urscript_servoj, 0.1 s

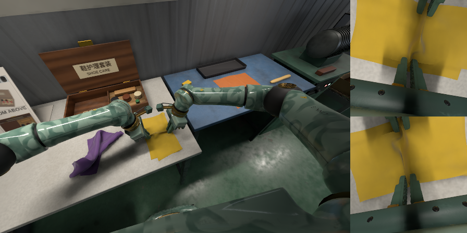R joints 76 28 -93 87 -113 70 -62, 478 -58 816, -6 36 -93, 99 16 0, 8. L joints 72 29 -90 95 91 -73 6, 468 49 816, 6 -31 -95, -99 -16 0, 8. Torso joints 320. Base. Head -12 52. Camera 146 -16 1349, 60 -13 -79, -21 -98 0
servoj([1.3250, 0.4950, -1.6298, 1.5229, -1.9751, 1.2157, -1.0896]) # right
rq_move(236) # right
servoj([1.2551, 0.5009, -1.5644, 1.6557, 1.5835, -1.2743, 0.1111]) # left
rq_move(236) # left
set_torso([0.320])
set_base([0.000, 0.000, 0.0000])
set_head([-0.2100, 0.9088])

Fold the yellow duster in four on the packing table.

servoj([1.3262, 0.4880, -1.6347, 1.5133, -1.9761, 1.2216, -1.0913]) # right
rq_move(245) # right
servoj([1.2511, 0.5003, -1.5653, 1.6535, 1.5792, -1.2711, 0.1094]) # left
rq_move(247) # left
set_head([-0.2086, 0.9085])
